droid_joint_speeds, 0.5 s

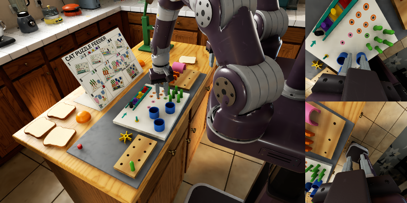R joints 46 33 11 136 -30 1 35, 240 -374 134, -1 0 -100, -78 -63 1, 27. L joints -37 38 26 90 1 24 -14, 387 -58 112, 1 -1 -100, -77 -64 0, 27. Torso joints 921. Base. Camera 56 564 640, 41 -66 -63, -87 -48 -6

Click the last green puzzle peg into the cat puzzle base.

[0.00, 0.00, 0.00, 0.00, 0.00, 0.00, 0.00, 0.71, 0.52, -0.35, 0.25, 0.50, 0.02, -0.39, -0.54, 0.71, 0.000, 0.000, 0.000, 0.000]
